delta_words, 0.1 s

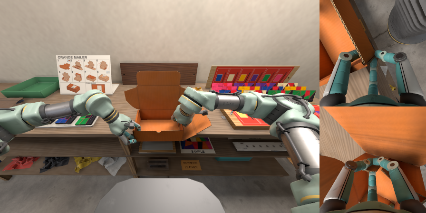R 109 407 409, -1 87 48, -48 42 -77, 0, tips 0 -5 145, 5 3 145, -9 4 146. L -120 434 315, 45 89 0, 0 0 -100, 13, tips 0 14 144, 15 -7 144, -12 -5 144. Base. Head 0 37. Camera 452, 0 61 79, 100 0 0

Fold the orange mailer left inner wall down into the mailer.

R down 1 tipaway 0 open 44t500528478i465481464m538479461 L up 1 near 1 tipaway 0 close 13t500499500i496502499m506502497 B500500500 E500500
